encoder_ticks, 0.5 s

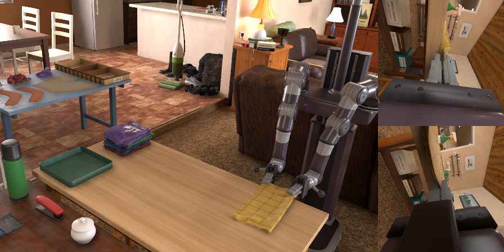R joints -14 94 41 38 5 -83 -90, 587 -80 805, 99 15 0, 0 0 100, 6. L joints -20 94 46 26 12 -77 -93, 593 46 806, 99 -14 1, -1 -1 100, 7. Torso joints 794. Base. Camera 1971 453 1711, -75 -53 -40, -60 80 5
1892,3117,2513,2482,2104,1101,1019,6,1823,3120,2577,2340,2187,1171,986,7,794,0,0,2048

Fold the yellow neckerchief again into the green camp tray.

1892,3117,2513,2482,2104,1101,1019,0,1823,3120,2577,2340,2187,1171,986,7,794,0,0,2048
